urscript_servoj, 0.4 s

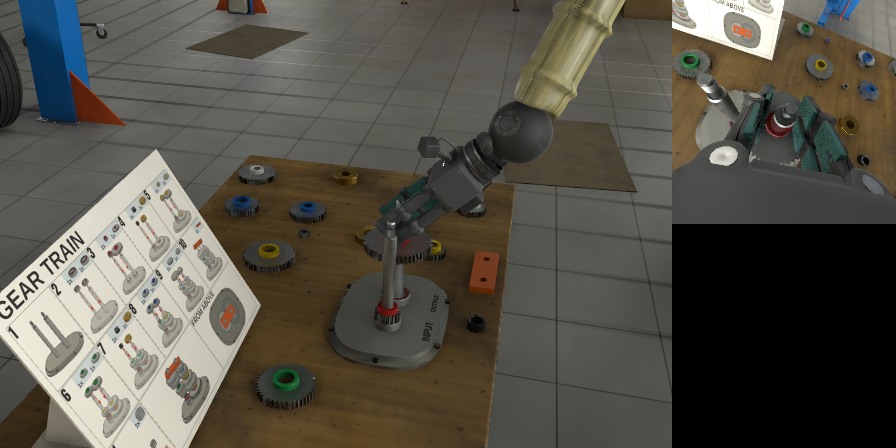R joints 153 0 18 123 -115 -30 -47, 756 -115 157, 70 -16 -69, -23 -97 -1, 36. Torso joints 511. Base. Camera 885 859 688, -3 -88 -48, -100 3 1
servoj([2.6649, 0.0072, 0.3224, 2.1403, -2.0031, -0.5217, -0.8182])
rq_move(174)
set_torso([0.511])
set_base([0.000, 0.000, 0.0000])

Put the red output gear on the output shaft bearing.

servoj([2.5338, 0.0366, 0.3433, 2.1505, -2.1785, -0.6289, -0.6691])
rq_move(201)
set_base([0.000, 0.000, -0.0002])
